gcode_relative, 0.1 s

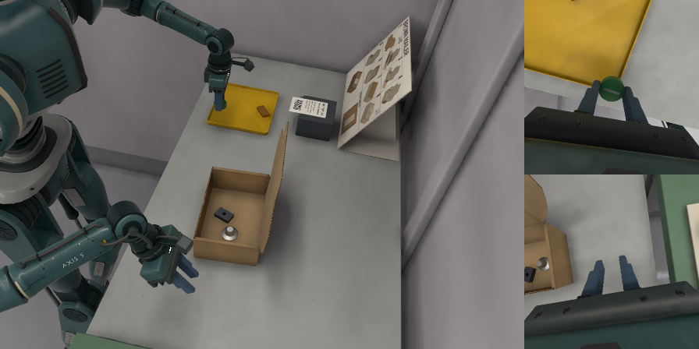R 430 -281 128, 53 0 -85, -2 -100 -1, 26. L 396 373 83, 1 0 -100, -3 -100 0, 38. Base. Camera 552 -803 1016, 0 69 -72, 99 9 8

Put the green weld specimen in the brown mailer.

T2 G91 G1 X8.3 Y-25.3 Z3.0 A0.0 B0.0 C0.0 S0.0
